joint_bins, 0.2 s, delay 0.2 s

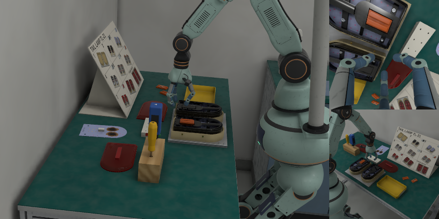R joints 2 21 118 1 33 3, 408 -16 113, 0 1 -100, 99 -12 0, 49, tips 0 -33 147, 28 16 147, -27 16 147. Torso joints 275. Base. Camera 321 1789 871, 7 -91 -40, -99 -10 6

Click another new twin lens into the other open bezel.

148 137 115 134 131 119 86 128 128 128 128 128 128 128 128 128 128 128 128 128
